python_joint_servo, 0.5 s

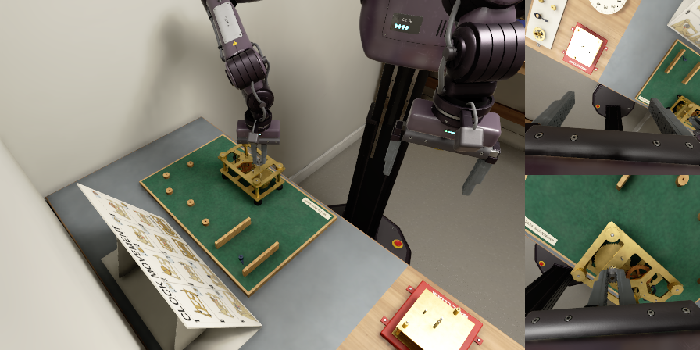R joints 43 76 -66 119 -75 -20 108, 339 -320 140, 0 0 -100, 35 -94 0, 13. L joints 125 11 -120 79 -76 38 154, 540 62 407, 0 0 -100, 0 -100 0, 110. Torso joints 905. Base. Camera 999 -26 811, -64 -28 -71, -38 92 -2
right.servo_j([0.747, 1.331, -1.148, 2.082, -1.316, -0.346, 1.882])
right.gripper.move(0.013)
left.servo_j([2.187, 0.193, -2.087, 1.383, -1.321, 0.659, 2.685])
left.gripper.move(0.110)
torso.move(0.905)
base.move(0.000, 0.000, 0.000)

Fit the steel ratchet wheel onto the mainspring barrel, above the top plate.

right.servo_j([0.733, 1.324, -1.156, 2.068, -1.293, -0.358, 1.868])
right.gripper.move(0.000)
left.servo_j([2.188, 0.194, -2.086, 1.384, -1.321, 0.659, 2.686])
